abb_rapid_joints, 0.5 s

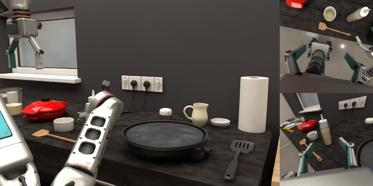R joints -8 48 17 129 -108 60 -45, 519 -305 114, 67 68 -31, 71 -70 0, 100. L joints 123 2 -84 86 -102 122 -135, 415 -57 290, 0 0 -100, 0 -100 0, 144. Torso joints 266. Camera -219 -922 355, 85 50 -16, 50 -86 -1
T_ROB_R: MoveAbsJ [-7.8,47.7,17.5,129.0,-107.6,59.5,-45.2], vmax, fine, tool0;
T_ROB_R: g_MoveTo 99.8;
T_ROB_L: MoveAbsJ [123.1,2.2,-83.7,85.8,-102.3,122.2,-134.6], vmax, fine, tool0;
T_ROB_L: g_MoveTo 144.0;
Set_torso [265.6];

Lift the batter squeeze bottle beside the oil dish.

T_ROB_R: MoveAbsJ [-0.3,42.9,6.7,126.5,-114.1,55.3,-42.9], vmax, fine, tool0;
T_ROB_L: MoveAbsJ [123.2,2.2,-83.7,85.8,-102.3,122.3,-134.6], vmax, fine, tool0;
